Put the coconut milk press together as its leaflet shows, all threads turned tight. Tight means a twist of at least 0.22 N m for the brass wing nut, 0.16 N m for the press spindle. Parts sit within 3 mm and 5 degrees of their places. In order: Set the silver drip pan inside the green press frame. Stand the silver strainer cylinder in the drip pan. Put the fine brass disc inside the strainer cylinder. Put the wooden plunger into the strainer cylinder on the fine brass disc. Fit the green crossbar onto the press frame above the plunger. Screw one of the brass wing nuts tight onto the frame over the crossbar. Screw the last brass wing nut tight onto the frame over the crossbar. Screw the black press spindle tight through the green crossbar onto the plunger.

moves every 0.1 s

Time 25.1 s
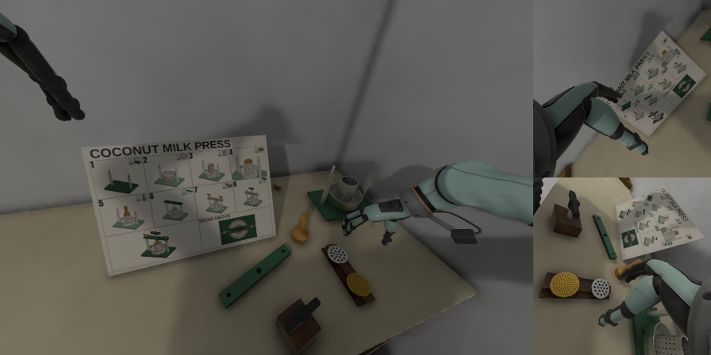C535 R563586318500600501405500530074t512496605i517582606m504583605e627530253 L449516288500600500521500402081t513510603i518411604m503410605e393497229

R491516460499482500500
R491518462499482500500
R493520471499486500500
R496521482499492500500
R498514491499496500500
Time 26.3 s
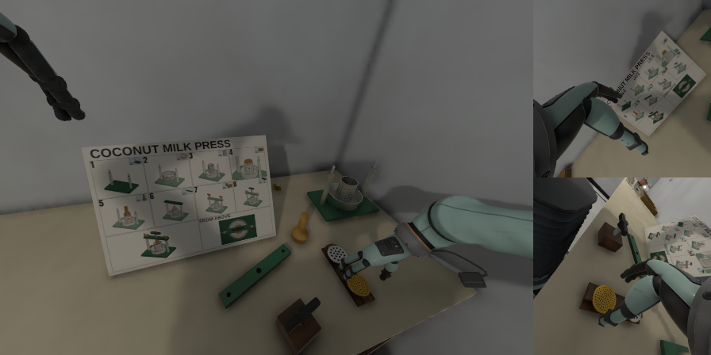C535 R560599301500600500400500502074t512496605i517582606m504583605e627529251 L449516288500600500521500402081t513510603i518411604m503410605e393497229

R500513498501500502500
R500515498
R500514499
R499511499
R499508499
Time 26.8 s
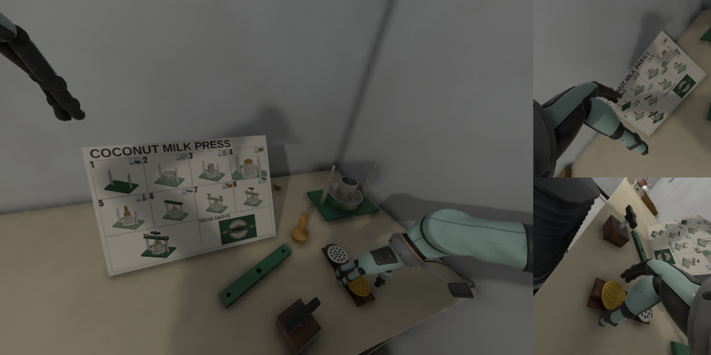C535 R559607301498600500400498502074t512496605i517582606m504583605e627531253 L449516288500600500521500402081t513510603i518411604m503410605e393497229

R500503499
hold
hold
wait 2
R499498499500500501500t500505500i500495500m500495500
Rt500511500i500490500m500489500
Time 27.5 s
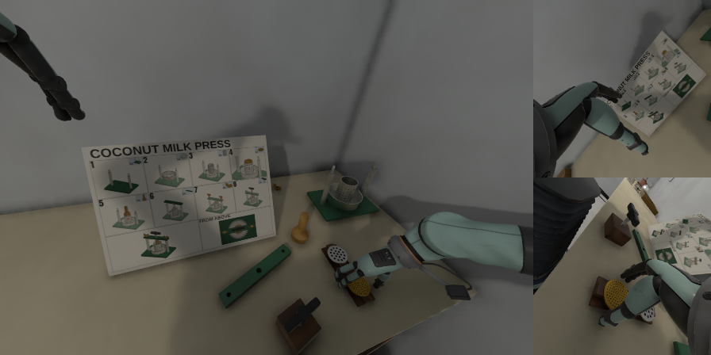C535 R559608301498600500400498502074t512496605i517582606m504583605e627532254 L449516288500600500521500402081t513510603i518411604m503410605e393497229

Rt500511500i500489500m500488500
Rt500511500i500490500m500489500
Rt500502500i500499500m500499500
Rt501507500i500496500m500498500
Rt501507499
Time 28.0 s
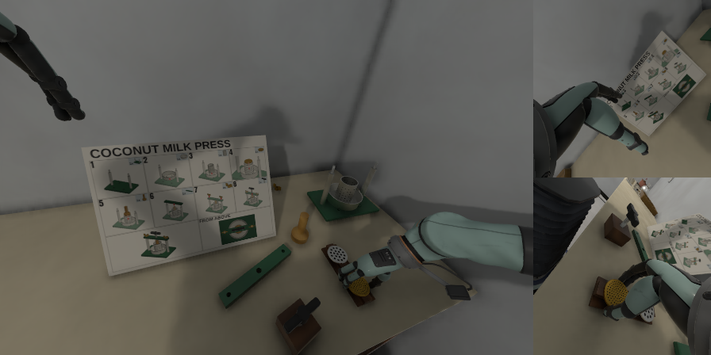C535 R559608301498600500400498502048t513509605i517570606m504570605e627532254 L449516288500600500521500402081t513510603i518411604m503410605e393497229

Rt500508499i500495499m500497499
Rt500507499i500494499m500496499
Rt500508499
Ri500494500
hold
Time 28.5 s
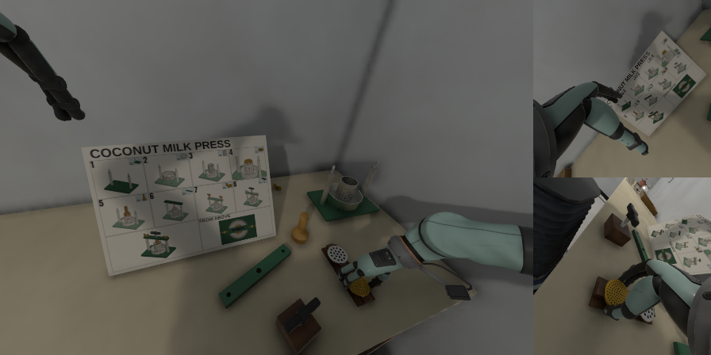C535 R559608301498600500400498502047t513510604i518569605m504569605e627532254 L449516288500600500521500402081t513510603i518411604m503410605e393497229

R500496499500501500500
R501485502500502500500
R502473508500504500500
R504471520500510500500
R507475532500515500500
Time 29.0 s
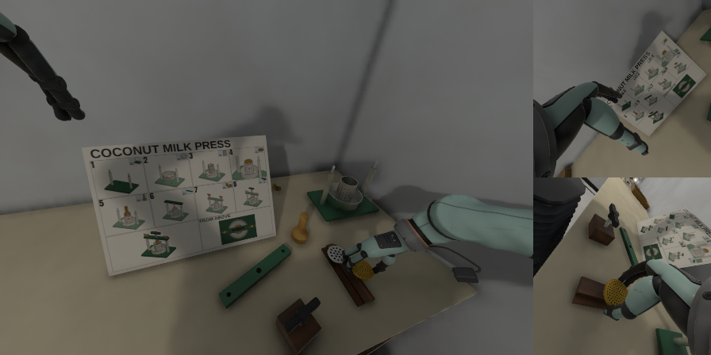C535 R561599305498600500401498511047t513510604i518569605m504569605e627530252 L449516288500600500521500402081t513510603i518411604m503410605e393497229

R509478538500518500500
R509481539500519499500
R509482539500519499500
R508481539500519500500
R508482539501519500500
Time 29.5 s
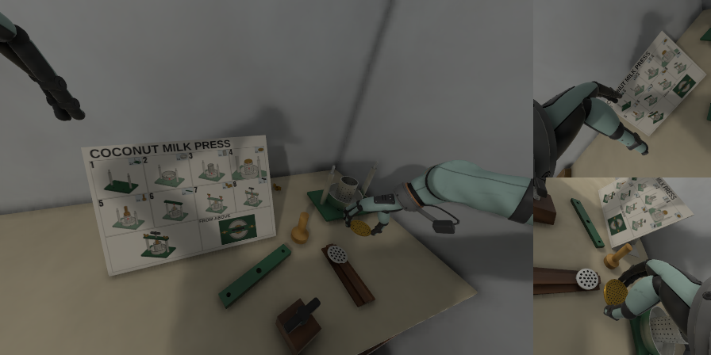C535 R566588329498600500412499547047t513510604i518569605m504569605e626532258 L449516288500600500521500402081t513510603i518411604m503410605e393497229

R508483539501519499500
R509484539501519499500
R509485539501519499500
R508487539501519499500
R508488539501519500500e487504524
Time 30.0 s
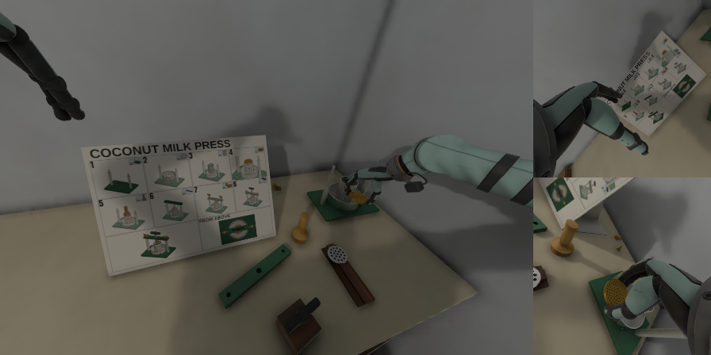C535 R571581351499600500434499575047t513510604i518569605m504569605e622536268 L449516288500600500521500402081t513510603i518411604m503410605e393497228

R508488539501519500500
R509489539501519499500
R509491539501519499500
R508493537501518499500
R506502529501514499500
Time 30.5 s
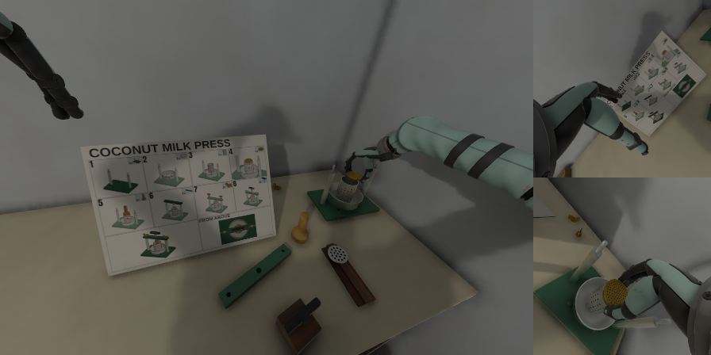C535 R575577371499600499460500592047t513510604i518569605m504569605e613537281 L449515288500600500521500402081t513510603i518411604m503410605e393497228

R503510519501510499500
R502508509501506499500
R500503503
hold
hold
hold
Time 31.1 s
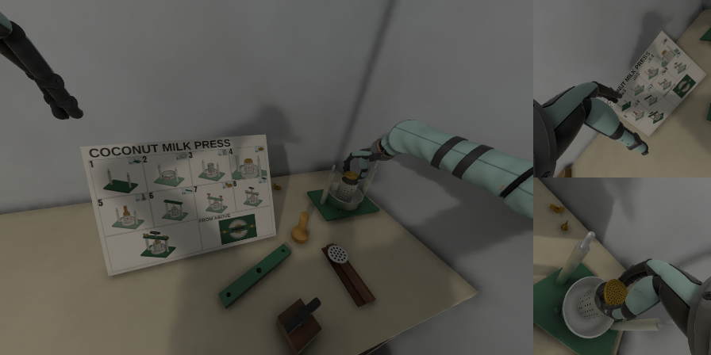C535 R576580377499600500469500595047t513510604i518569605m504569605e610539285 L449515288500600500521500402081t513510603i518411604m503410605e393497228

hold
hold
R499501498
R498504497
R498506497
R499506498
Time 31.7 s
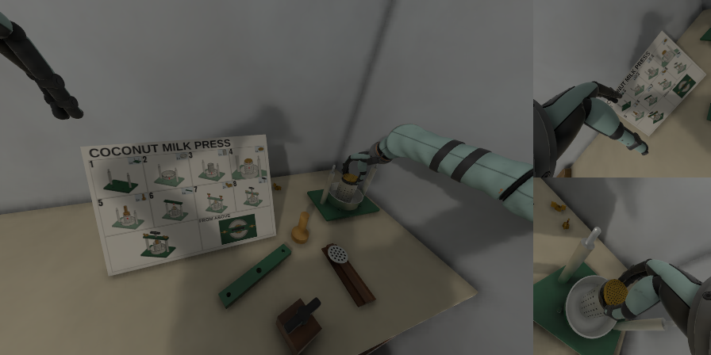C535 R576583376499600500469500595047t513510604i518569605m504569605e610540285 L449515288500600500521500402081t513510603i518411604m503410605e393497228

hold
R499499499
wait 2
Rt501506500i499496500
R499497499t500502500i500499500m500499500
Rt500499500i500501500m500501500
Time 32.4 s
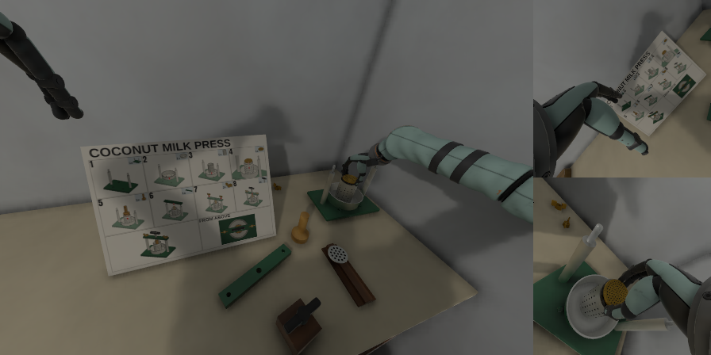C535 R576584376499600500469500595047t513509604i517569605m504569605e610540285 L449515288500600500521500402081t513510603i518411604m503410605e393497228

Rt500499500m500502500
Rt500498500i500502500m500502500
R499495498t500498500i500503500m500503500
R497485496t500494500i500506500m500506500
R494474493t500494500i500506500
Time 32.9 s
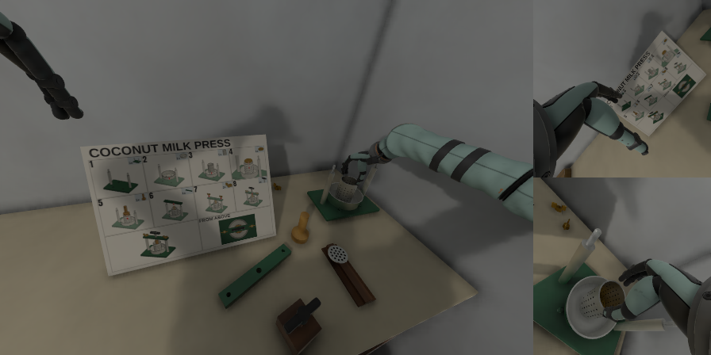C535 R576582376499600500469500595053t513507604i518572605m504572605e610539285 L449515288500600500521500402081t513510603i518411604m503410605e393497228

R486465487i500504500
R478461480
R474462476
R471467474e498483496
R466479471
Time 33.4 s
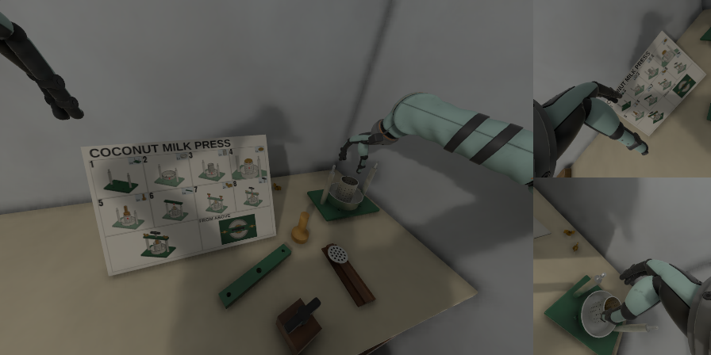C535 R566564367500600501469499595063t513502604i518577606m504577605e611531281 L449515288500600500521500402081t513510603i518411604m503410605e393497228

R463492467499500500500
R463505466
R464514468
R464519469
R465520469499499500500
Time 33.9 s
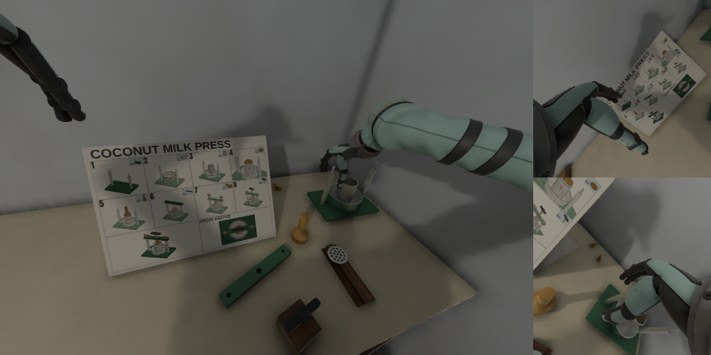C535 R545567349500600501470499595063t513502604i518577606m504577605e611530281 L449516288500600500521500402081t513510603i518411604m503410605e393497229

R465521469
R467522470
R477523478
R487522487
R494514494500500500500
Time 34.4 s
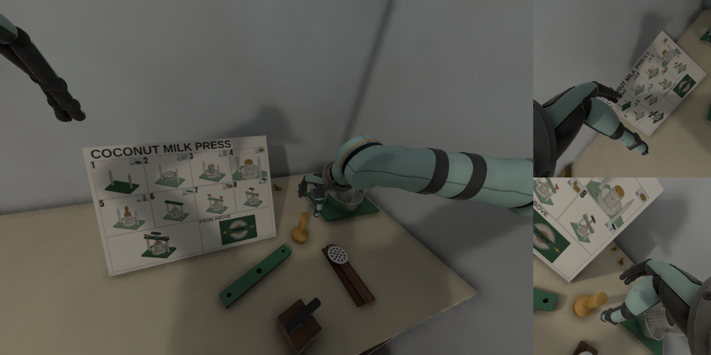C535 R531580336500600500469500595063t513502604i518577606m504577605e608532286 L449516288500600500521500402081t513510603i518411604m503410605e393497229

hold
R500500498
hold
hold
hold
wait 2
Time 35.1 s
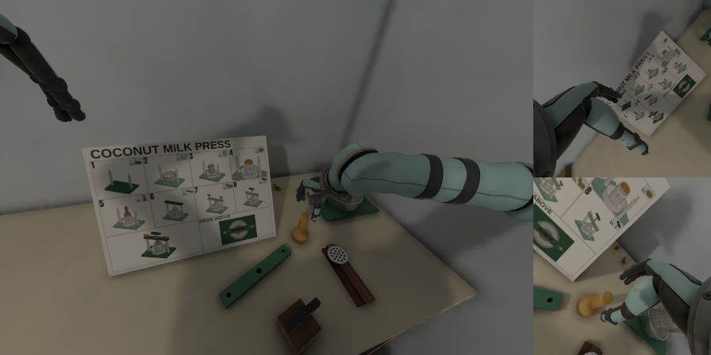C535 R530582336500600500469500595063t513502604i518577606m504577605e607533286 L449516288500600500521500402081t513510603i518411604m503410605e393497229

R500510499t500504500i500498500m500497500
R500521500t500509500i500492500m500491500
R500521500t500513500i500489500m500488500
R500516499t500512500i500489500m500488500
R500509498t500511500i500489500m500488500
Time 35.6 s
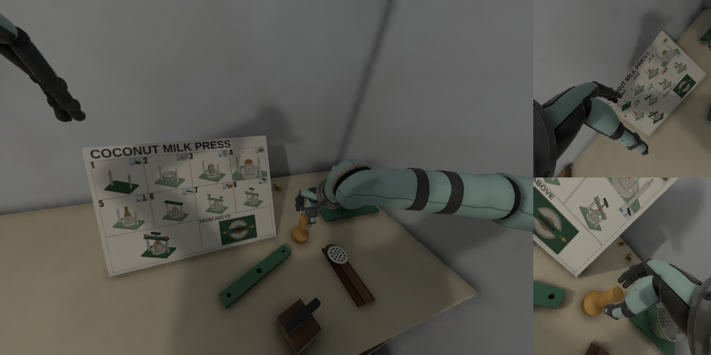C535 R530591336500600500469500595041t513513604i518567606m504565605e607537287 L449516288500600500521500402081t513510603i518411604m503410605e393497228

R500503498t500510500i500488500m500488500
R500500499t500509500i500487500m500488500
Rt500510500i500493500m500495500
Rt500501500i500493500m500495500
Rt501508498i500494498m500498499
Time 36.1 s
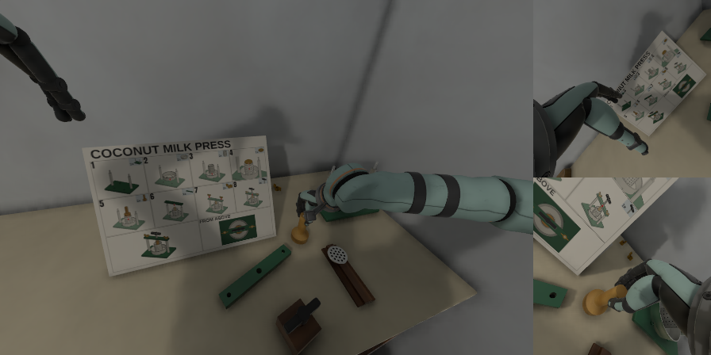C535 R530592336500600500469500595019t513522605i518554606m504553606e607537287 L449516288500600500521500402081t513510603i518411604m503410605e393497229

Rt502518494i499487495m500494497
Rt503527489i499484493m500493496
Rt502522491i499486494m500494497
Rt502516494i499489496m500496498
R500496499i499488496m500495498
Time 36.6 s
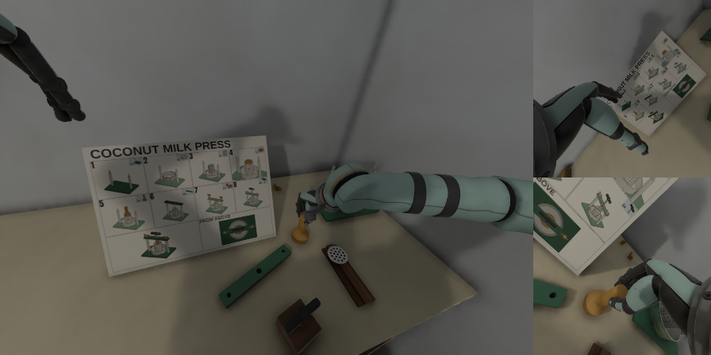C535 R530592336500600500469500595016t513524604i518553605m503552605e607537287 L449516288500600500521500402081t513510603i518411604m503410605e393497228

R502485499e500491498
R507473499500501500500
R523469498500503500500
R539471499500504500500
R547474502500504500500t502517494i499487495m501495498
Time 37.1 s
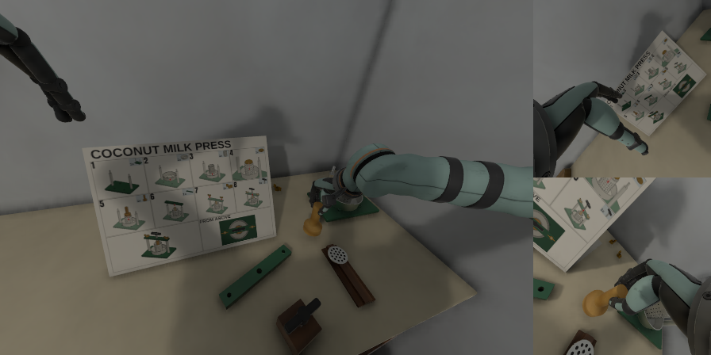C535 R540580336500600500473500596016t513524604i518553605m503552605e613532279 L449516288500600500521500402081t513510603i518411604m503410605e393497228

R550476505500505500500t502520493i499485494m501494497
R549476511500506500500t502522492i499484494m501493497
R545475518500506500500t503523491i498484493
R539475526500506499500
R533475533500506499500
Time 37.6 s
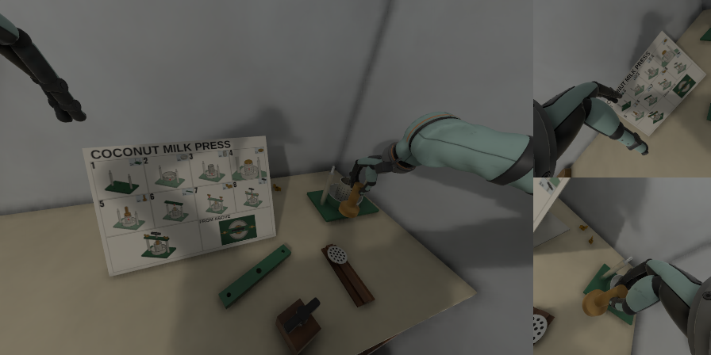C535 R563569343499600500481500598016t512524604i518553605m504552604e620529268 L449516288500600500521500402081t513510603i518411604m503410605e393497229

R525476539500506499500
R519478544500506499500
R513482548501505499500
R509487548501505499500e471501534
R505499538501504499500e475502527
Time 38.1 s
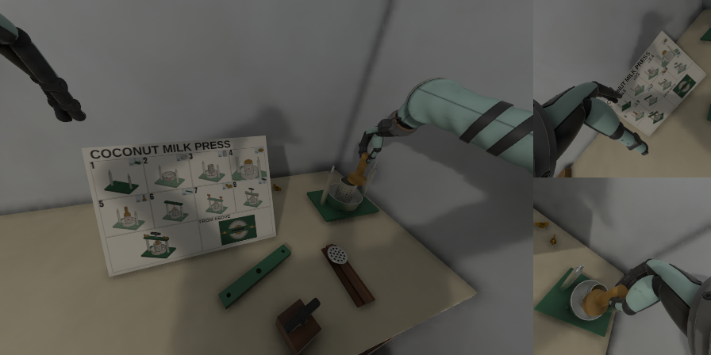C535 R575558369500600498492502600016t513524604i516553605m503552604e610529282 L449516288500600500521500402081t513510603i518411604m503410605e393497228

R502510525502503499500
R500509511
R500503503
hold
hold
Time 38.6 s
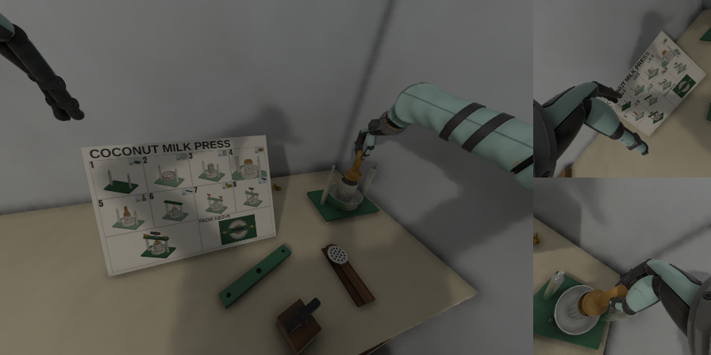C535 R577561377500600500495500600016t513524604i516553605m503552604e606531286 L449516288500600500521500402081t513510603i518411604m503410605e393497228

hold
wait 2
R499498498
hold
hold
R499503500
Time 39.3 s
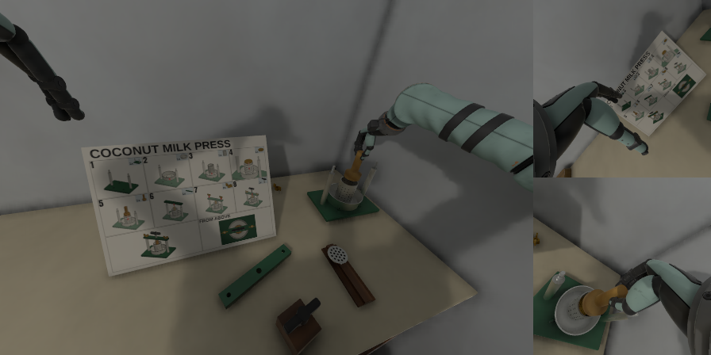C535 R576561377500600500495500600016t513524604i516553605m503552604e606531286 L449516288500600500521500402081t513510603i518411604m503410605e393497228

R499508500t502523491
R499513500
R499517499
R499519498
R500519498
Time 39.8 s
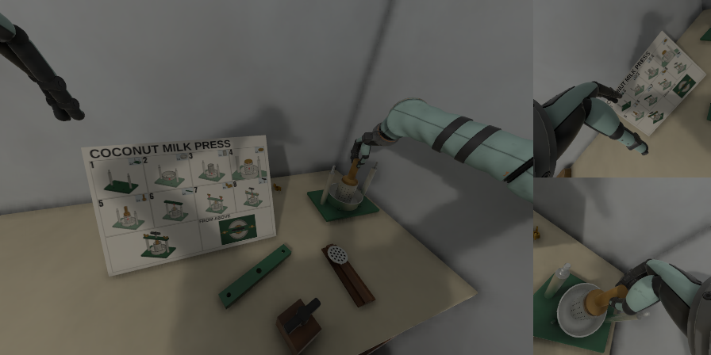C535 R576570377500600500495500600016t512524604i516553605m503552604e607534286 L449516288500600500521500402081t513510603i518411604m503410605e393497228

R500519498
R499519498
R499520498
R499518498
R499510498
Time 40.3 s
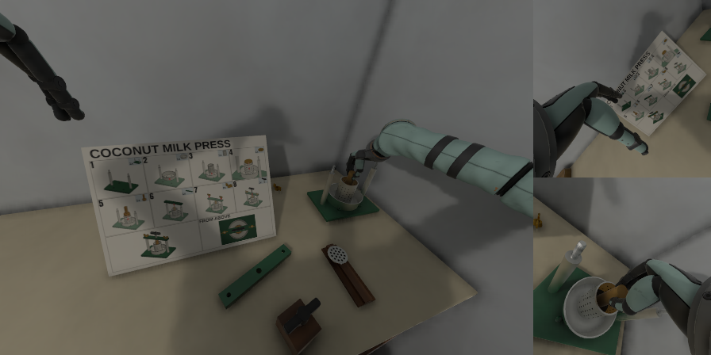C535 R576582377500600500495500600016t512524604i516553605m503552604e609538286 L449516288500600500521500402081t513510603i518411604m503410605e393497228

hold
hold
hold
Rt501512497i501492498m500496499
R500497499t500501500i500499500m500499500
Rt500499500i500501500m500501500
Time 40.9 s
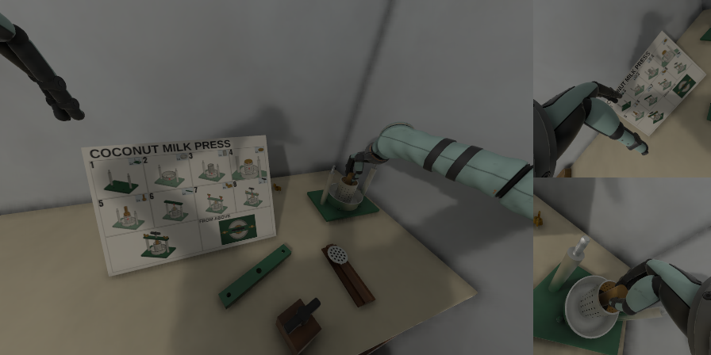C535 R576582377500600500495500600017t512524604i517553605m503552605e609538286 L449516288500600500521500402081t513510603i518411604m503410605e393497228

Rt500499500i499502500m500502500
Rt500499500i499502500m500503500
R499495498t500498500i499502500m500503500
R497484497t500492500i500508500m500509500
R493472494500499500500t501487500i501514500m500514500
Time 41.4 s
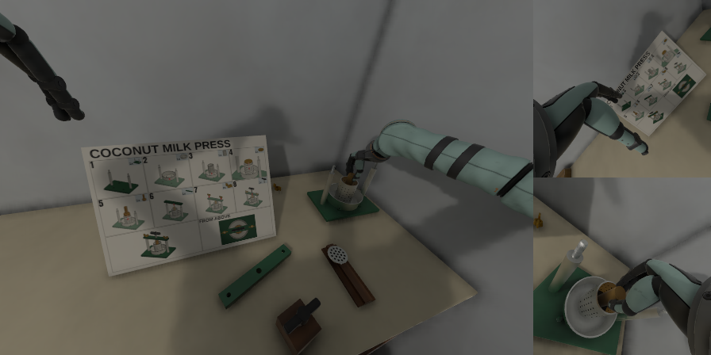C535 R575580376500600500495500600026t512519604i516558605m503557605e609537285 L449516288500600500521500402081t513510603i518411604m503410605e393497228

R484465484500496500500t501483500i501518500m500518500
R473463475500493500500t500482500i501519500m500519500
R467465469500492500500t500486500m500514500e500483494
R464471467499491500500i501507500
R461484465499490500500
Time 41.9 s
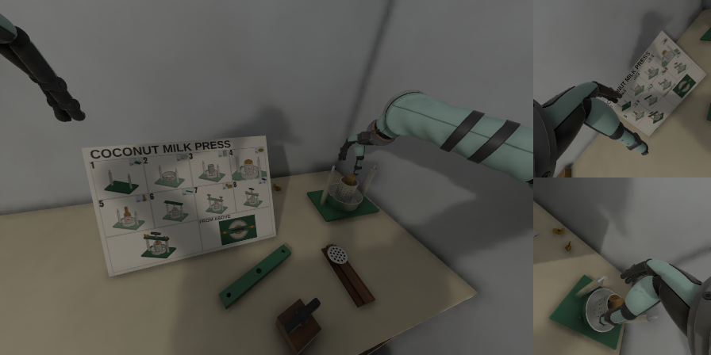C535 R564564366500600501485499599070t512498604i517581606m503580605e610530282 L449516288500600500521500402081t513510603i518411604m503410605e393497228

R460498463500490500500
R460511463499490501500
R461519464499490501500
R462522465499490500500
R461522465499490500500
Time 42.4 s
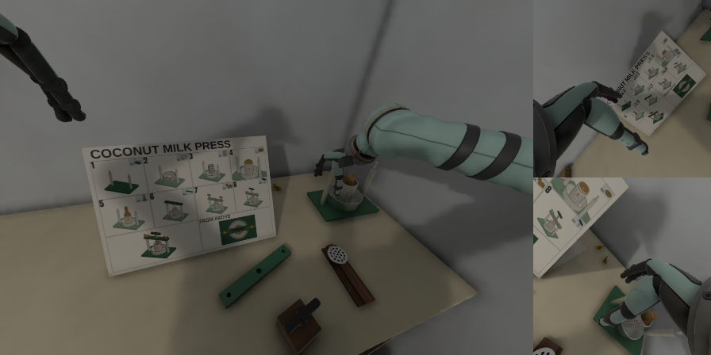C535 R541569345501600501465500594074t513496604i518582606m503582605e611530281 L449516288500600500521500402081t513510603i518411604m503410605e393497229

R461522465499490501500
R462523465499490501500
R462523465499491501500
R462523465500491500500e483506519
R463523465500490500500e479505519
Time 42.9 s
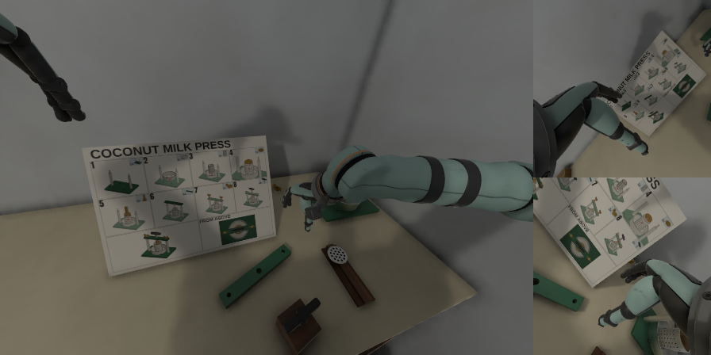C535 R520582326500600500449500586074t513496604i518582606m503582605e605533288 L449516288500600500521500402081t513510603i518411604m503410605e393497229

R463522465500490501500e477509520
R463522466499491501500
R465523468499491500500
R474525476500493500500
R485523485500496500500
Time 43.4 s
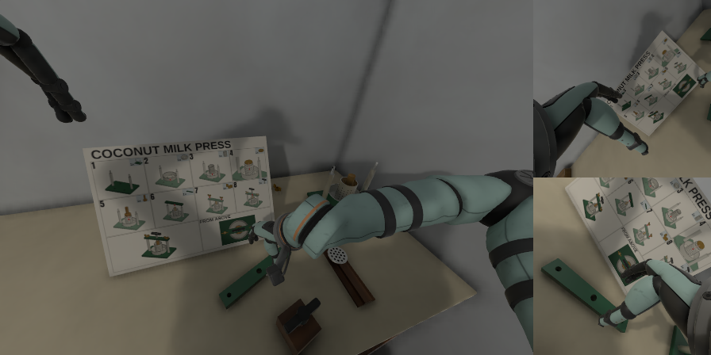C535 R503594310500600500436500577074t513496604i518582606m503582605e590539299 L449516288500600500521500402081t513510603i518411604m503410605e393497229

R494515492
R499505497500499501500
hold
R500498499
hold
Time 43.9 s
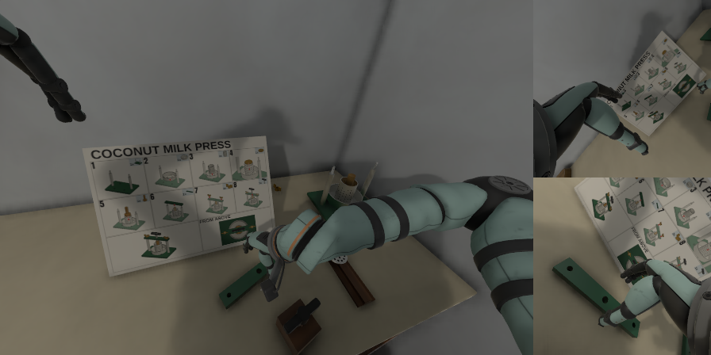C535 R500600308500600500434500575074t513496604i518582606m503582605e589543301 L449516288500600500521500402081t513510603i518411604m503410605e393497229

R500499499
hold
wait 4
R501499500
hold
hold
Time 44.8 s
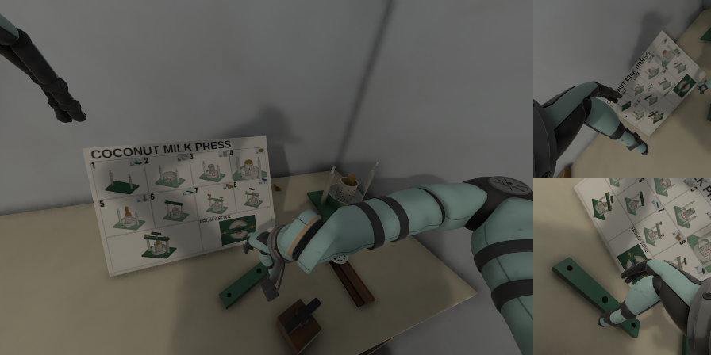C535 R500600308500600500434500575074t513496604i518582606m503582605e589543300 L449516288500600500521500402081t513510603i518411604m503410605e393497229

hold
R501510498t500506500i500496500m500494500
R502521498t500512500i500490500m500489500
R502522499t500512500i500489500m500488500
R502517499t500512500i500490500m500488500
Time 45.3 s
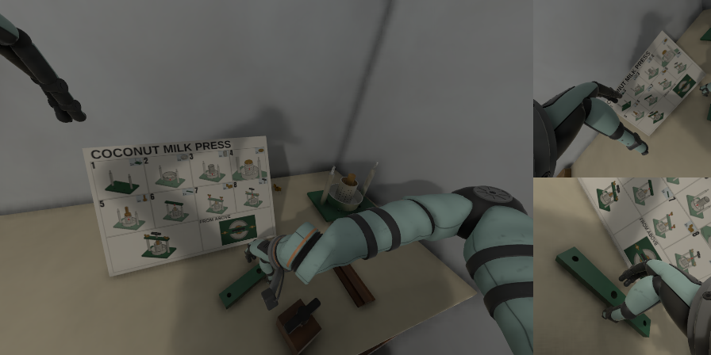C535 R501609308500600500434500575052t513507604i518572606m503571605e589548301 L449516288500600500521500402081t513510603i518411604m503410605e393497229

R501509499t500512500i500490500m500488500
R500503499t500511500i500489500m500488500
Rt500510500i500488500m500488500
Rt500510500i500487500m500493500
Rt500498500i500493500m500501500
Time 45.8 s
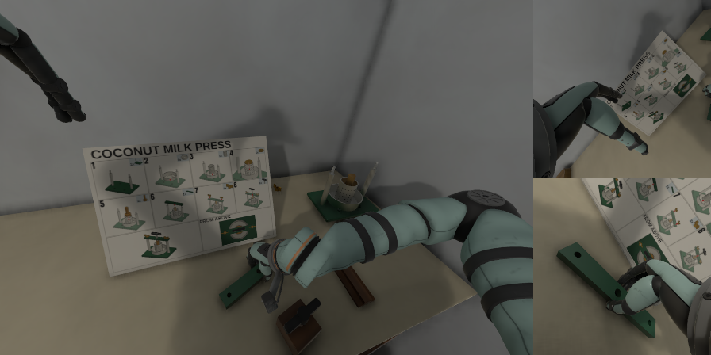C535 R501610308500600500434500575028t513518605i518559606m503559606e589550301 L449516288500600500521500402081t513510603i518411604m503410605e393497229

R501500498500500499500t501509498i500493498m501496498
R501500498t502521494i499486495m501492497
Rt503530489i499481492m501489496
Rm500489496
Rt503530489i499480493m500487496
Rt503529489
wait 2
R503485501500501500500
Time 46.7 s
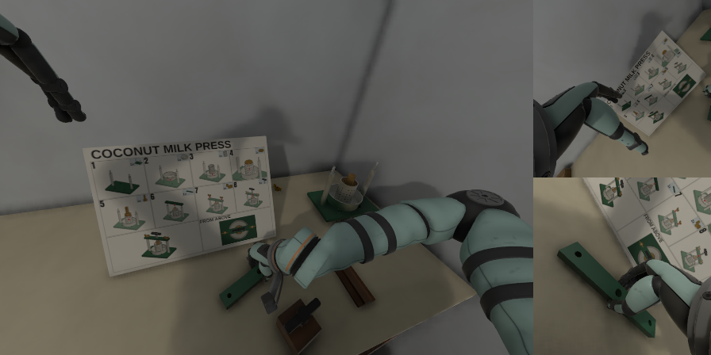C535 R501611308500600500434500575026t512520604i517558605m503558606e589550301 L449516288500600500521500402081t513510603i518411604m503410605e393497229

R506472504
R516465514501503501500
R527462523501505500500
R534465528500506500500
R535468530500506500500
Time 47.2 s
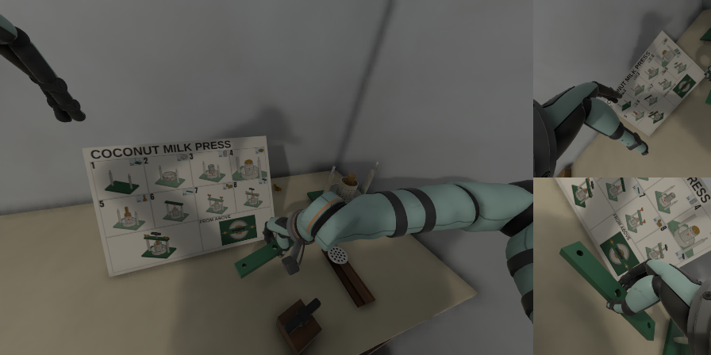C535 R512595317500600500440500580026t514519604i517558605m503558606e600539293 L449516288500600500521500402081t513510603i518411604m503410605e393497228

R535470532500506500500
R535471532500506500500
R535471530500506500500
R535470530501506500500
R535471530501506500500
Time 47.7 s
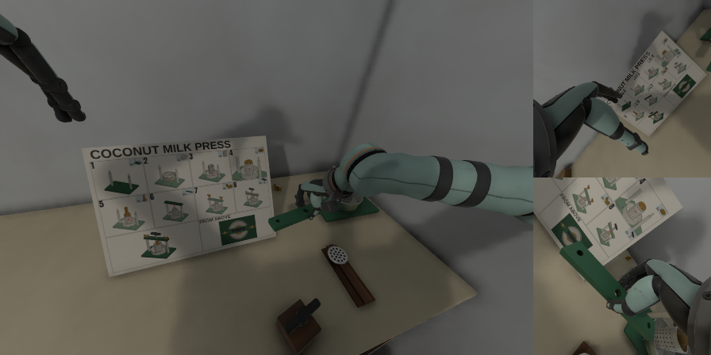C535 R531581335500600500449500586026t514519605i517558605m503558606e611533282 L449516288500600500521500402081t513510603i518411604m503410605e393497228

R535471531501506499500
R535471531500506499500t501529489
R535472530500506500500
R535472530501506500500e498493499
R535472530501506499500e495494503
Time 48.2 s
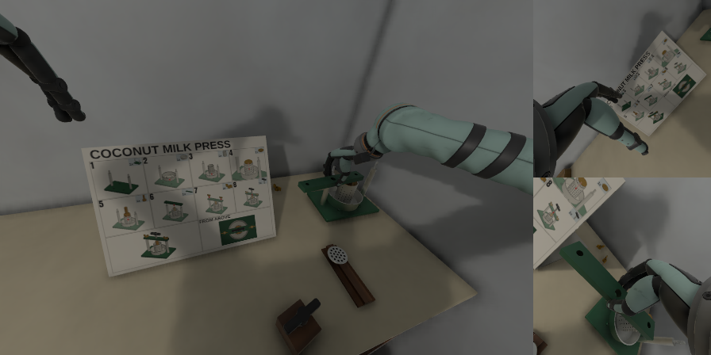C535 R550567352499600499458500591026t513519604i517558605m503558606e613530279 L449516288500600500521500402081t513510603i518411604m503410605e393497228

R536475531501507499500
R537481533501507500500
R538485533501507500500
R537490532501506499500
R529500525501505499500
